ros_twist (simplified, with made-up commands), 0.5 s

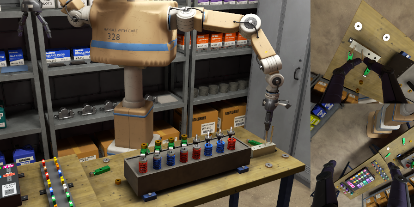R 311 -354 1362, 0 0 -100, 0 100 0, 126, tips 0 -74 146, 0 74 147. L 108 701 943, 0 0 -100, 97 -26 0, 4, tips 0 11 146, 0 -10 147. Base. Camera 1574 528 1582, -91 -23 -35, -25 97 0

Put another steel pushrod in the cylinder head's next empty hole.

right_twist: {linear: {x: 0.000, y: 0.000, z: 0.000}, angular: {x: 0.00, y: 0.00, z: 0.00}}
right_gripper: {position: 0.126}
right_thumb: {thumb_x: 0.000, thumb_y: 0.000, thumb_z: 0.000}
right_index: {index_x: 0.000, index_y: 0.000, index_z: 0.000}
left_twist: {linear: {x: 0.000, y: 0.000, z: 0.082}, angular: {x: 0.00, y: 0.00, z: 0.00}}
left_gripper: {position: 0.000}
left_thumb: {thumb_x: 0.000, thumb_y: -0.022, thumb_z: -0.011}
left_index: {index_x: 0.000, index_y: 0.030, index_z: -0.018}
cmd_vel: {linear: {x: 0.000, y: 0.000}, angular: {z: 0.000}}
